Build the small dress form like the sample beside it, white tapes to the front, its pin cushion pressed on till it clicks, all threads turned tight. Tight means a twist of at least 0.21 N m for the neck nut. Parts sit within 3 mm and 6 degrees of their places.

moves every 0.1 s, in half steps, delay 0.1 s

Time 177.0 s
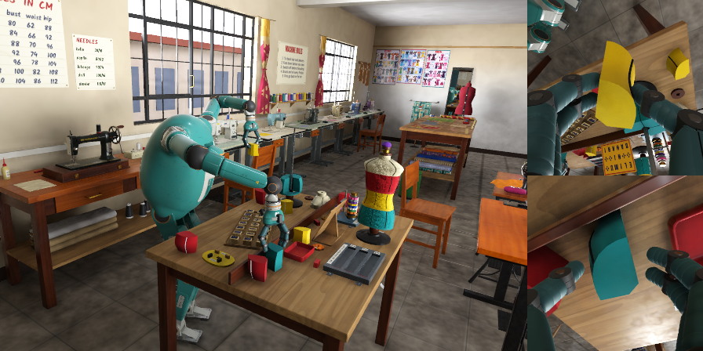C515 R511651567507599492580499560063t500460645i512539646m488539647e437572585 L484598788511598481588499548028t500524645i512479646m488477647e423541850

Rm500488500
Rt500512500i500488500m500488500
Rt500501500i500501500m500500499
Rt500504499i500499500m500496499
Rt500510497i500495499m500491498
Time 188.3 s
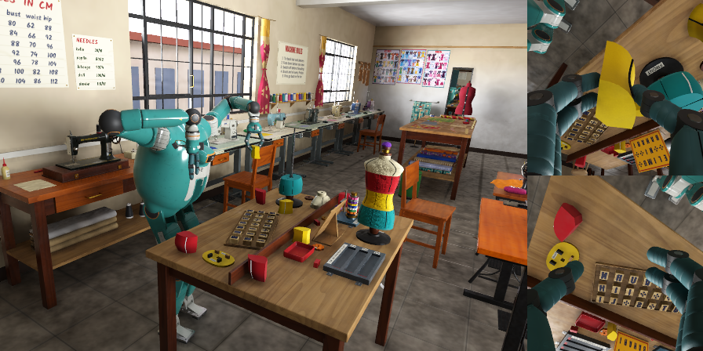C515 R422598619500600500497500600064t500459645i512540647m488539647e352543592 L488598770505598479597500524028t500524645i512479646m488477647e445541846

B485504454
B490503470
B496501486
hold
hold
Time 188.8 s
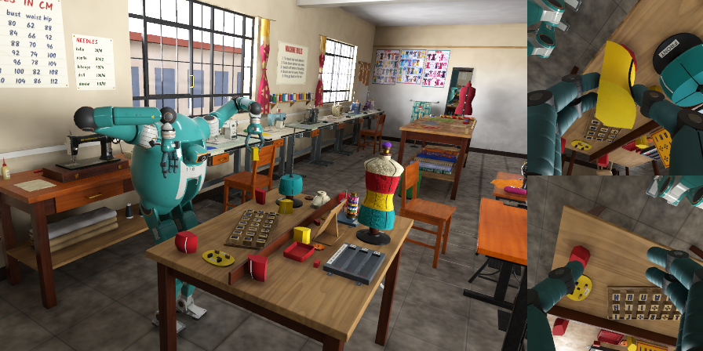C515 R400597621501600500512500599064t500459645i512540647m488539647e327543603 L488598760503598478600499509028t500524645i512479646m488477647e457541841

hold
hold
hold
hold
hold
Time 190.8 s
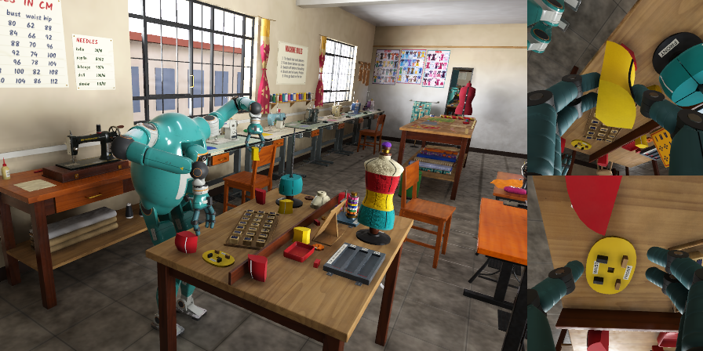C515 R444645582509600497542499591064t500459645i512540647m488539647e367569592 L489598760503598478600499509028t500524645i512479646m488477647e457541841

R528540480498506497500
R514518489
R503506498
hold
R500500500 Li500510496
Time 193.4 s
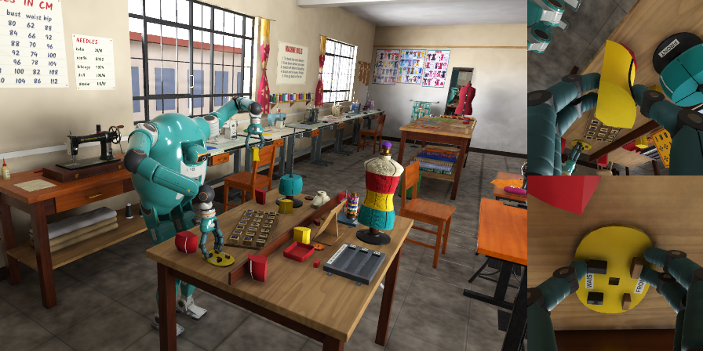C515 R452665577513599494548498588055t500463646i512536646m488533647e375581594 L489598760502598478600500509028t500524645i512480645m488477647e457541841

Ri500495501m500501500
R498504497t500513498i500491499m500490498
Rt500527493i500481496m500480495
Rt500536487i500473492m500472491
Rt500529490i500483495m500474492
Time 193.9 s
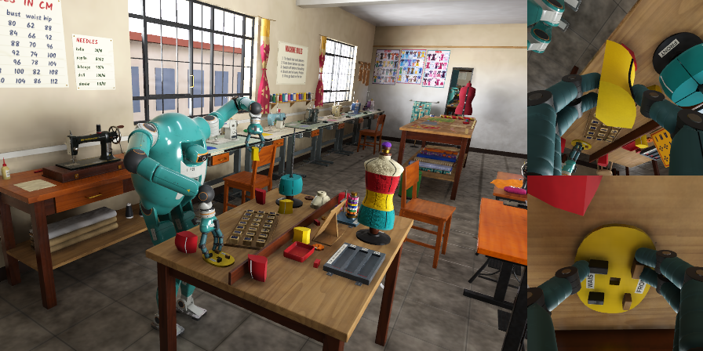C515 R451665577513599494548499588044t500468645i512523645m488533646e375581594 L489598760502598478600499509028t500524645i512480645m488477647e457541841

Rt500523493i500493498m500473494
Rt500514497i500505503m500476496
Rt500507499i500511504m500481497
Rt500504500i500512504m500484498
Rt500502500i500511503m500487499
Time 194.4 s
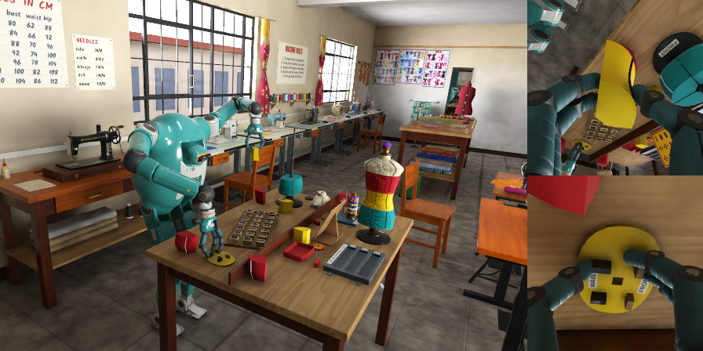C515 R452665577513599494548499588041t500469645i512518644m488535647e375581594 L489598760503598478600499509028t500524645i512480645m488477647e457541841

R499508498t500502500i500508502m500489499
R499512498t500502500m500490499
R498514497t500502500i500505501m500491499
R498516497t500505499i500503500m500486498
R498518497t500515496i500494499m500478495
Rt500527491i500485496m500469491
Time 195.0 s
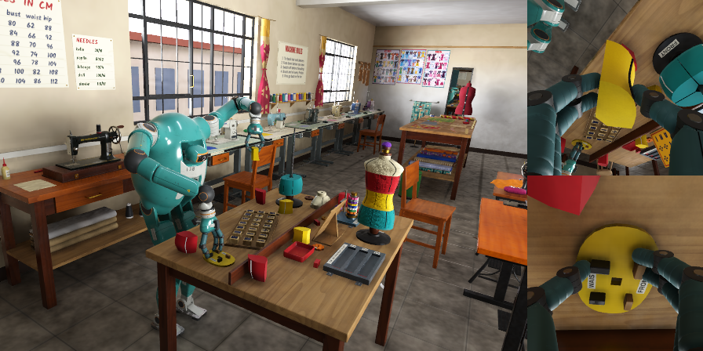C515 R452665577513599494548499588046t500467645i512525645m488534647e376581594 L488598760503598478600499509028t500524645i512480645m488477647e457541841

Rt500534486i500479493m500463488
R499516498i500485495m500462488
R500516500t500532488i500491497m500461487
R500516500t500531489i500498500m500460487 Li500509497m500514495
Rt500530489
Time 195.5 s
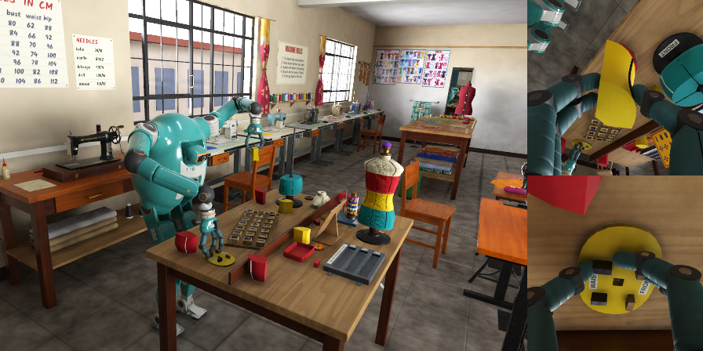C515 R452665577513599494548499588033t500471644i512505639m488536646e376581594 L488598760502598478600500509028t500524645i512480645m488477647e457541841

hold
hold
R501504502
R501488502
R501468502
R500450500
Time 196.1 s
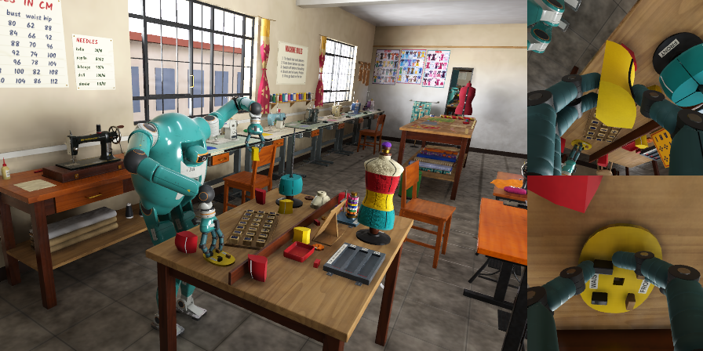C515 R452664577513599494548499588032t500472644i512505639m488537647e375581594 L489598760502598478600500509028t500524645i512479645m488477646e457541841

R500452500t500528489m500457485
R500466500
hold
R500496500
hold
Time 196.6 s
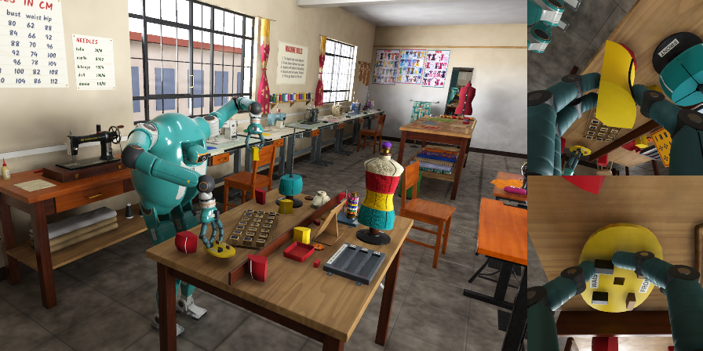C515 R452655577513599494548499588032t500473644i512505639m488537647e374576593 L489598760503598478600499509028t500524645i512479645m488477646e456541841

hold
R504484500500490500500
R506462499500478500500
R503434501500464500500
R493416511500454500500
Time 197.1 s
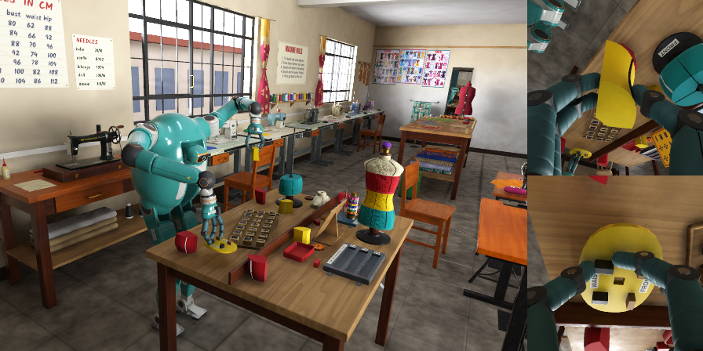C515 R453649577513599495538499593032t500473644i512505639m488537647e374575593 L489598760503598478600499509028t500524645i512479645m488477646e456541841

R467414530500454500500
R444422549500458500500e436444495
R428428559501460502500e422446499
R424434564501464502500e420454505
R421442566501468502500e421460509
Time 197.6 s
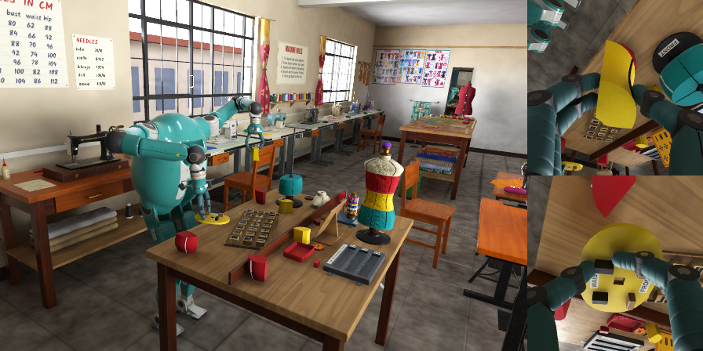C515 R440627588515599501498500600032t500473644i512505639m488537647e360562592 L489598760503598478600499509028t500524645i512479645m488477646e456541841

R419440567501468502500e418454516
R421444566503470501500
R419440567502470499500
R419444567501470502500
R421444566501472502500
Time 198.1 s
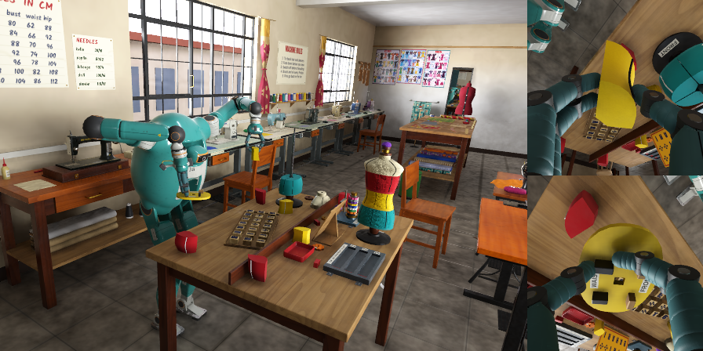C515 R418611606514599505469500595032t500473644i512505639m488537647e338550597 L489598760503598478600499509028t500524645i512479645m488477646e456541841

R428448562503474501500
R435452555501476502500
R452466540501482502500
R468478527503488501500
R484488512503494501500
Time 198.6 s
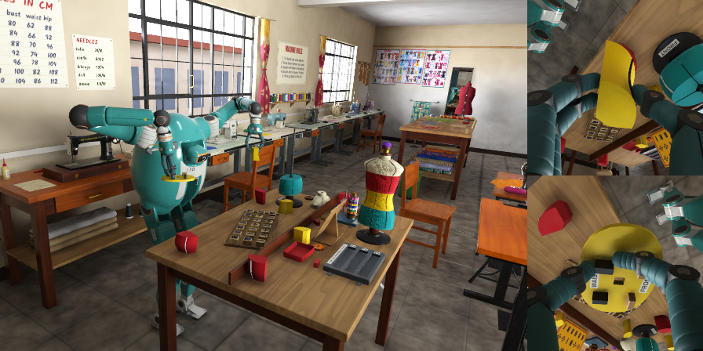C515 R402599620512599507449500586032t500473644i512505639m488537647e321542607 L489598760503598478600499509028t500524645i512479645m488477646e456541841

hold
Rt500527490
hold
B501500501
B504502509
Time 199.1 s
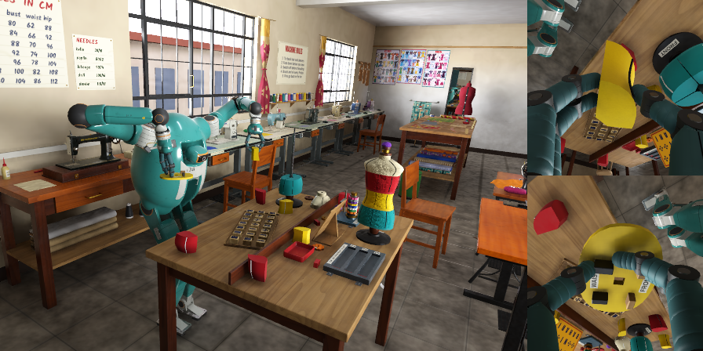C515 R401598621512599508448499585032t500472644i512505639m488537647e319541609 L489598760503598478600499509028t500524645i512479645m488477646e456541841

B509507523
R503500501 B516512538
B522517552
B526520562
B529522569
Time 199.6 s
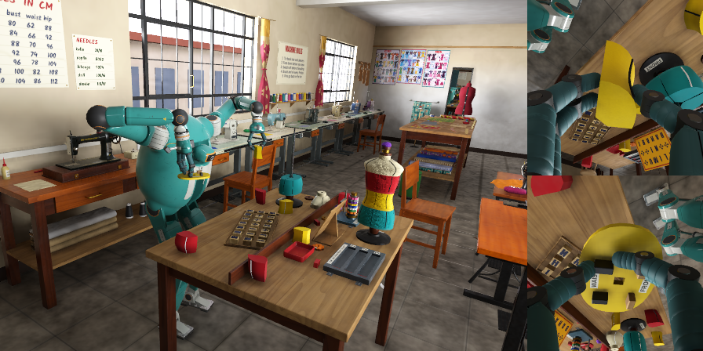C515 R423598625511599510437499578032t500472644i512505639m488537647e340541603 L493598774505598479598499522028t500524645i512479645m488477646e452541849

B529523571
B528522568
B525520561
B521516551
B516512539
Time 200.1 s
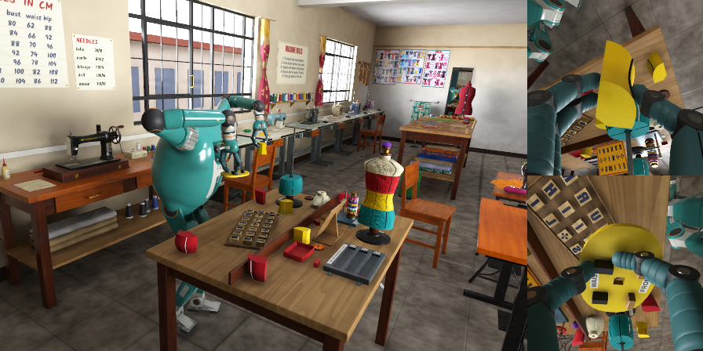C515 R467598642507599512420499560032t500472644i512505639m488537647e392541600 L497598804510598481589500545028t500524645i512479645m488477646e438541866

B510507523
B503503509
hold
hold
hold
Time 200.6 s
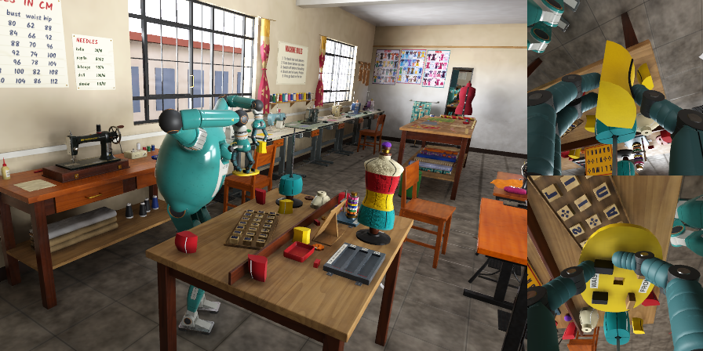C515 R476598647507599513417499555032t500472644i512505639m488537647e408541602 L496598811512598481586499551028t500524645i512479645m488477646e433541870

hold
hold
hold
hold
R506492517
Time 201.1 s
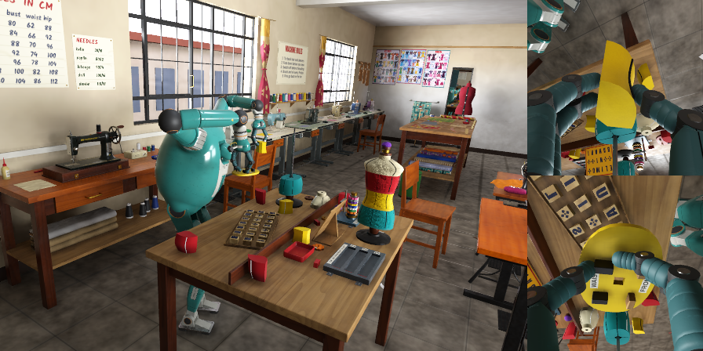C515 R476598647507599513417499555032t500472644i512505639m488537647e407541601 L496598811511598482586499551028t500524645i512479645m488477646e433541870

R515484539500498500500
R526474563500496500500
R534464581500496500500t500527491m500457484
R537458596502496500500
R540456604502496500500e645506531
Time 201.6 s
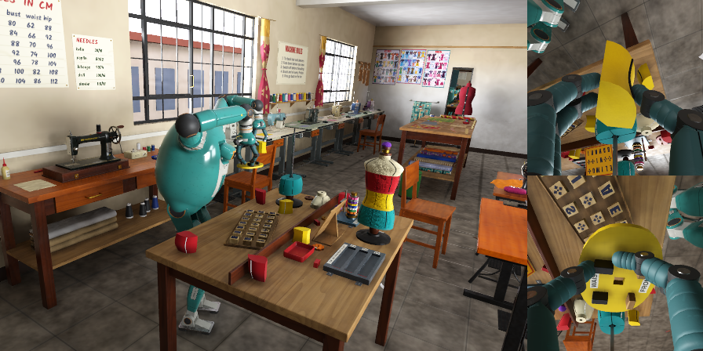C515 R482591662507599513415499553032t500472644i512505639m488537647e424544600 L496598811511598482586499551028t500524645i512479645m488477646e433541870

R541456606500496500500e641494548
R541454608500496500500e634488565
R541454610502494500500e620482575
R541454606502494500500e602476583
R541454606502496500500e589472590
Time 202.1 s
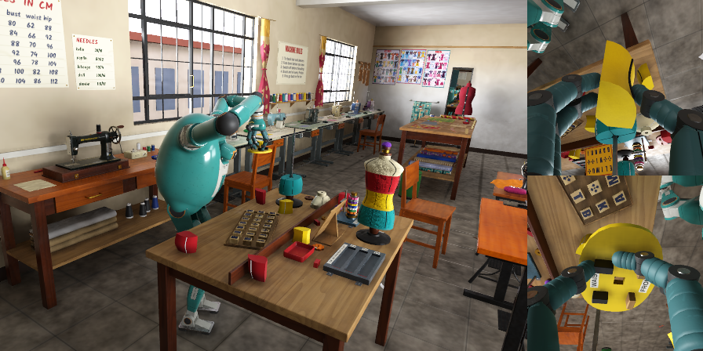C515 R493579691506599513413498549032t500472645i512505639m488537647e461543614 L496598811511598482586499551028t500524645i512479645m488477646e433541870

R541456608502496500500e578470598
R541454608502494500500e564468601
R541454606502494500500e555470604
R543454606502494500500e543468608 Lt500484495i500508498
R546456603502494500500
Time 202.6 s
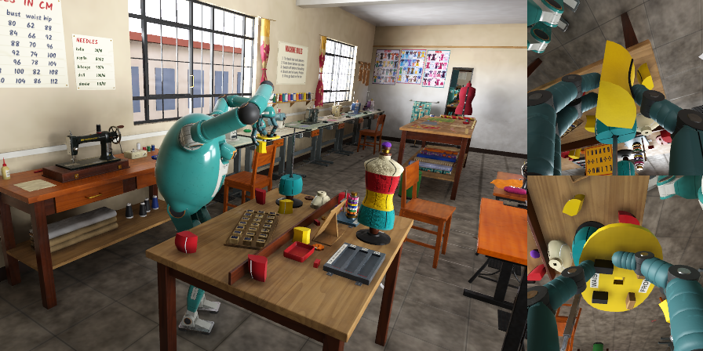C515 R504567720504599514411497545032t500472645i512505639m488537647e481535641 L496598811511598482586499551028t500524645i512479645m488477646e433541870

R552450601502494498500
R561454592502492498500
R569456572502492500500
R574462550502490500500
R564470531502492498500
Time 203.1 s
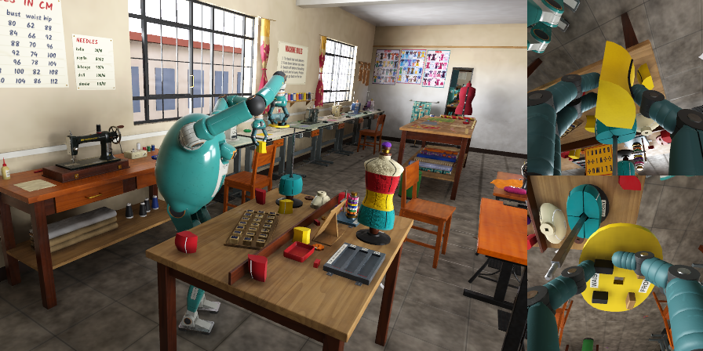C515 R520555744502599515408496538032t500472645i512505639m488537647e487528672 L496598811511598482586499551028t500523645i512479646m488477646e433541870

R544480515502494498500
R523488505
R508496501
hold
hold
R509502489
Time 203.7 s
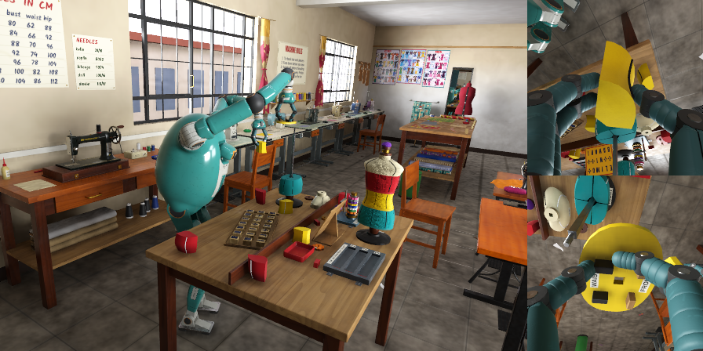C515 R528551748502599516406496535032t500472645i512505639m488537647e486527686 L496598811511598482586499551028t500523645i512479646m488477646e433541870

R518506478
R526508465500502498500
R531510458502502498500
R533512456502502498500e505504471
R531510458
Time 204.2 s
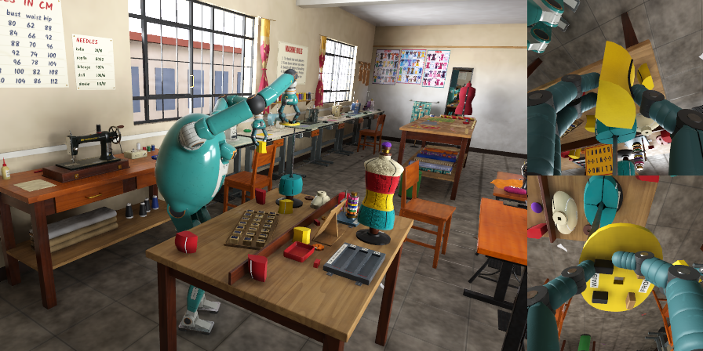C515 R534553741503599517407497536032t500472645i512505639m488537647e488529681 L496598811512598481586499551028t500523645i512479646m488477646e433541870

R524506467
R519508476500502500500
R511512487
R502518496
R498522500
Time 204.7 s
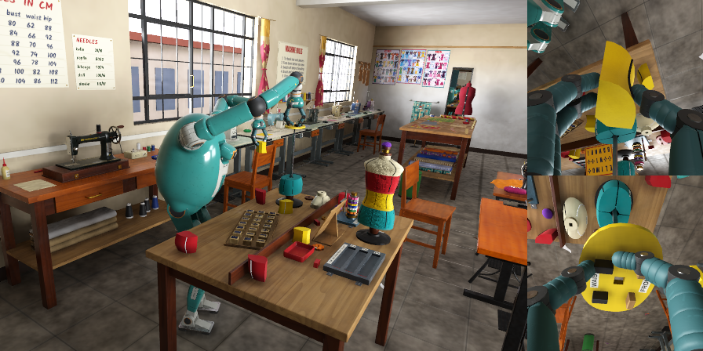C515 R540556733504598517407498537032t500472645i512505639m488537647e488530677 L496598811511598481586499551028t500523645i512479646m488477646e433541870

R500522500
R502522500
R500520500
R500512500
hold
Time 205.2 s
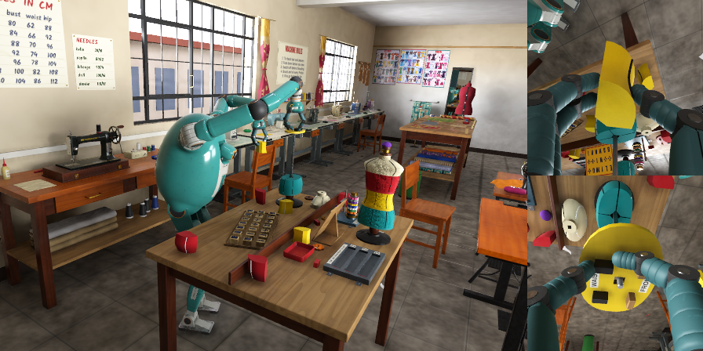C515 R540562733504598517407498537032t500472645i512505639m488537647e490534673 L496598811511598481586499551028t500523645i512479646m488477646e433541870

hold
Rt500532486m500461489
R498504502502500500500
R498508502
R500508500
R500508500
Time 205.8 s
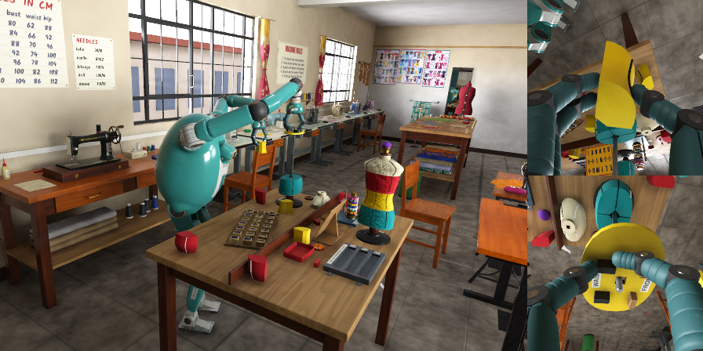C515 R539563733504598518407498537031t500475644i512505639m488540648e490535672 L496598811511598482586499551028t500523645i512479646m488477646e433541870

R500506500
R500506500
R500506500
R500508500
R498510500
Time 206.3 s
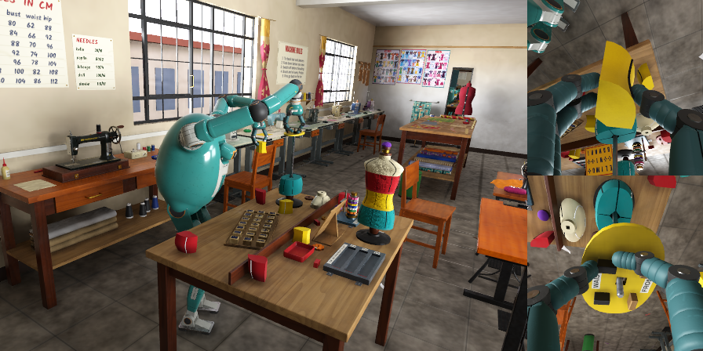C515 R540565733505598518407498537030t500476644i512505639m488540648e491535672 L496598811511598482586499551028t500523645i512479646m488477646e433541870

R498512502
R500498502
hold
hold
hold
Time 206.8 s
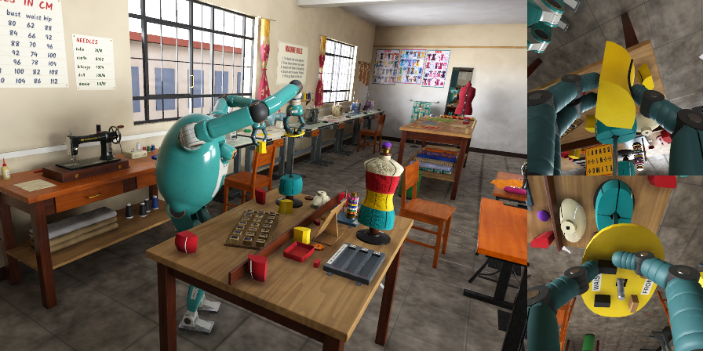C515 R540565733504598518407498537030t500476644i512505639m488541648e491536671 L496598811511598482586500551028t500523645i512479646m488477646e433541870

hold
R500492502
R500486502
R500484500
R500486500
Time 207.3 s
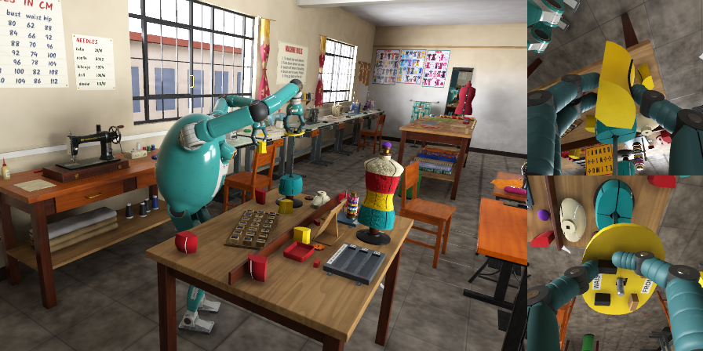C515 R540564733504598518407498537030t500476644i512505639m488541648e491535672 L496598811511598482586499551028t500523645i512479646m488477646e433541870

hold
R500496500
hold
hold
R500488500
R500476500
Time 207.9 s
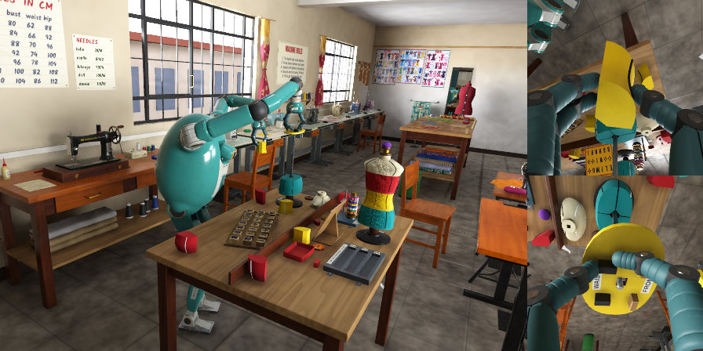C515 R540562733504598518407498537030t500476644i512505639m488541648e490534673 L496598811511598482586499551028t500523645i512479646m488477646e433541870

R498470500
R498472500
R500472500
R498472500
R493478509
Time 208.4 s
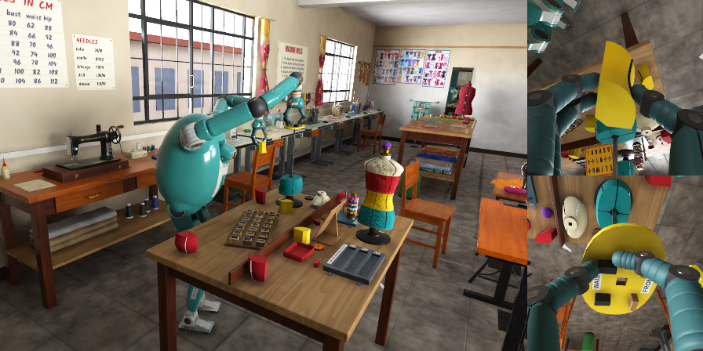C515 R539555733504598518407497537030t500476644i512505639m488541648e489530677 L496598811511598482586499551028t500523645i512479646m488477646e433541870

R486484518
R479492527
R474498535
R470502540
R470502540
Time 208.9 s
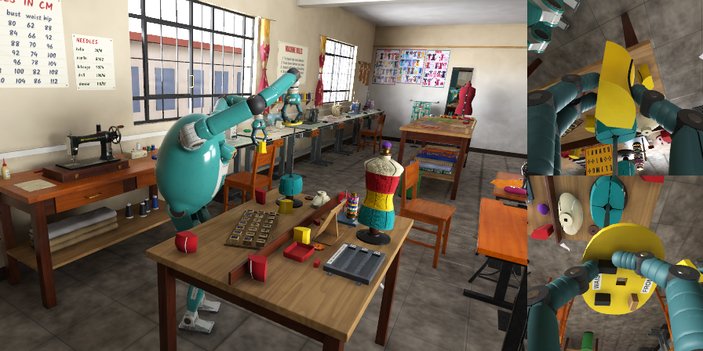C515 R535551739504598518407498537030t500476644i512505639m488541648e487528680 L496598811511598482586499551028t500523645i512479646m488477646e433541870

R474500535e495492513
R477500529e495490511
R488500516
R496502504
hold
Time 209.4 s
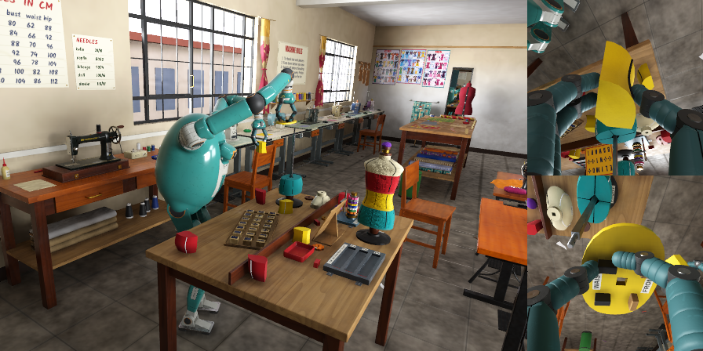C515 R529551747504598517407498537030t500476644i512505639m488541648e487527683 L496598811511598481586499551028t500523645i512479646m488477646e433541870

hold
R484502488
R464506472500502500500
R442510450500504500500
R426516436500504500500
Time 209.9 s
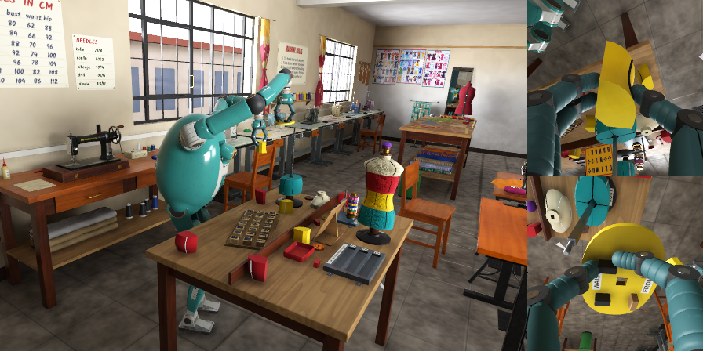C515 R525552745505598517407498537030t500476644i512505639m488541648e487528678 L496598811511598481586500551028t500523645i512479646m488477646e433541870

R430534422500504502500e491518390
R443552410500506504500e484528385
R465572405498508504500
R485582405498510502500
R504588411498510504500
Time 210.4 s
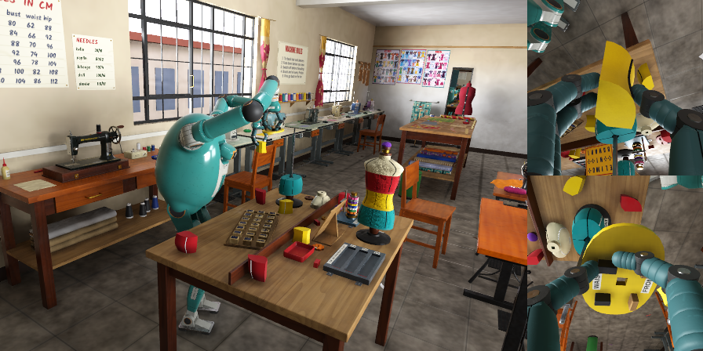C515 R509563723505598517409498542030t500476644i512505639m488541648e484534648 L496598811512598481586499551028t500523645i512479646m488477646e433541870

R514590416498508504500
R518592417498506502500e470550429
R520592415498508502500
R520590415498508502500
R520594415498508502500
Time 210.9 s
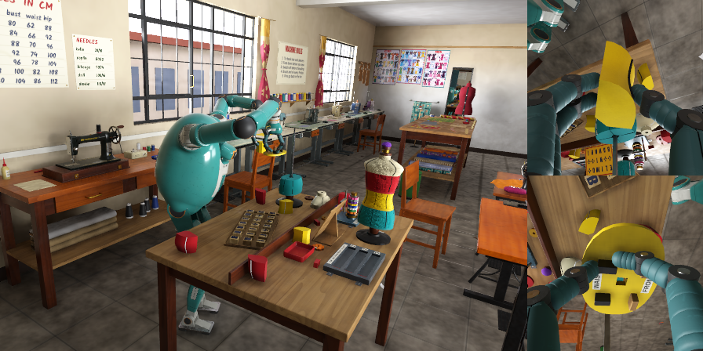C515 R513588700504599515413496550030t500476644i512505639m488541648e477549627 L496598811512598481586499551028t500523645i512479646m488477646e433541870

R520592417498508502500
R521592419500508502500
R523594419500508500500e459534460
R523594421498510500500
R530596430498510502500
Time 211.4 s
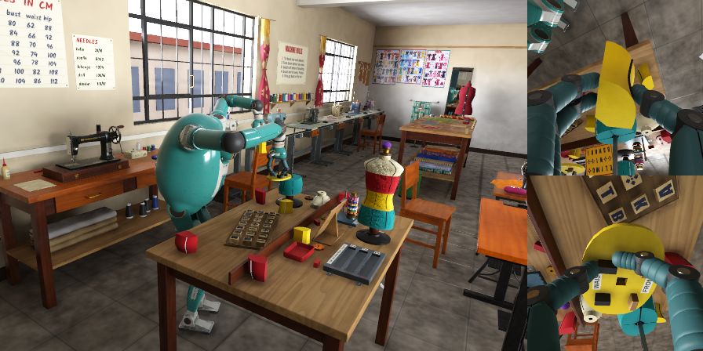C515 R518614677503599515417495556030t500476644i512505639m488541648e466562613 L496598811511598481586499551028t500523645i512479646m488477646e433541870

R540600447498510502500
R554600480498510502500
R564596515500508502500
R570580548500506500500
R568566567498506500500e567538573
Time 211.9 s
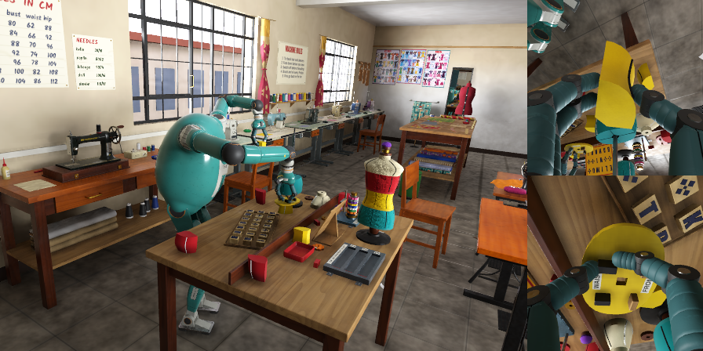C515 R530641667502599514423493563030t500476644i512505639m488541648e469575616 L496598811512598482586499551028t500523645i512479646m488477646e433541870

R553556560498506498500 Li500510497m500513496
R537554540500504498500
R516552518
R505542505
R500524502
